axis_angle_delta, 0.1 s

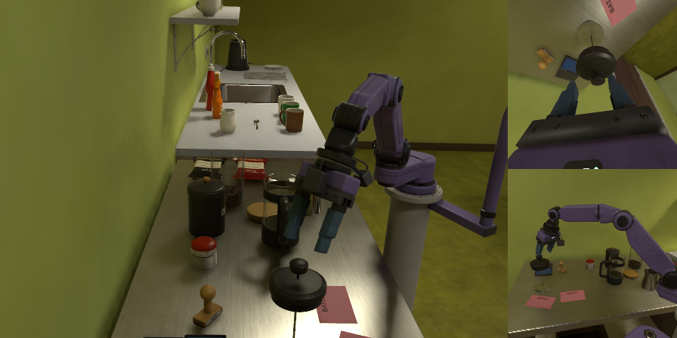R 616 344 231, 44 14 -89, -30 95 1, 56. Camera 1043 936 632, -44 -82 -36, -88 47 3

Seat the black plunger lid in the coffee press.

position: 1.3 1.5 -1.6; rotation: 0.14 -0.72 0.68 3.7
